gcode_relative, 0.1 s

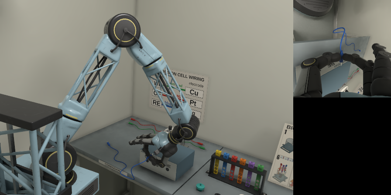R 451 -199 925, 10 66 -75, 9 74 67, 2, tips 0 -15 158, 30 98 175, 0 10 160, -30 98 175. Base. Camera -601 -666 1597, 86 40 -31, 44 -90 5

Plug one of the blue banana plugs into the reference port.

G91 G1 X0.9 Y-1.7 Z-18.9 A0.2 B0.2 C-0.4 S0.0
